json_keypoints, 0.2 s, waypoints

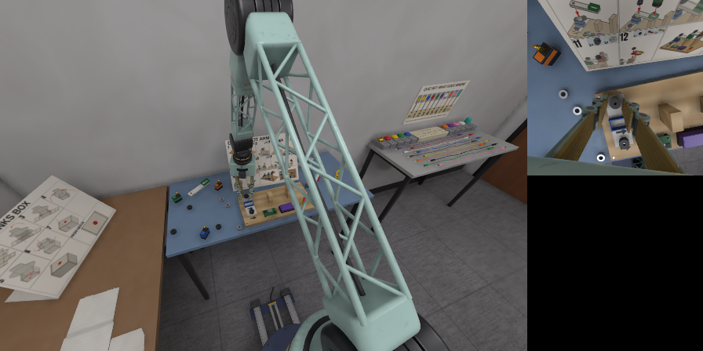R 774 52 54, 0 0 -100, -34 -94 0, 36. Base. Camera 60 184 826, 71 -23 -66, -31 -95 0
{"arm": {"points": [774.8, 52.3, 174.1, 783.9, 78.5, 54.1, 764.8, 25.6, 54.2]}, "base": [0.0, 0.0, 0.000]}

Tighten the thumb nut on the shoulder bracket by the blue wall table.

{"arm": {"points": [774.7, 52.1, 174.0, 775.8, 61.8, 54.0, 772.9, 41.7, 54.0]}, "base": [0.0, -0.1, 0.000]}
